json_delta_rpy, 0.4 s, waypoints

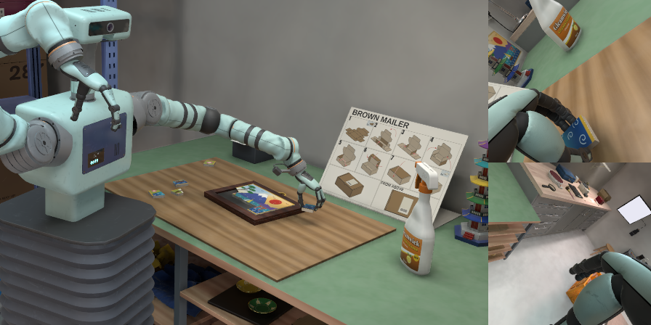R 364 -392 536, 0 0 -100, 100 0 0, 81, tips 13 -10 103, 18 89 104, 3 90 105. L 491 523 67, 0 0 -100, -100 -8 -1, 32, tips 13 -17 104, 17 -62 105, 4 -62 105. Base. Camera 1137 -1366 874, -40 86 -32, 90 44 5

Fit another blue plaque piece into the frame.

{"right": {"position": {"x": 0.0, "y": -0.3, "z": 0.0}}, "left": {"position": {"x": -141.6, "y": -23.0, "z": -1.4}, "rotation": {"roll": 0.2, "pitch": -7.4, "yaw": -20.7}, "grip": 0.22, "thumb": {"thumb_x": 0.8, "thumb_y": -9.7, "thumb_z": -1.9}, "index": {"index_x": 0.5, "index_y": 6.8, "index_z": -1.2}, "middle": {"middle_x": 0.1, "middle_y": 3.6, "middle_z": -0.9}}, "base": {"forward": -0.1, "left": -0.1, "turn_left": 0.0}}
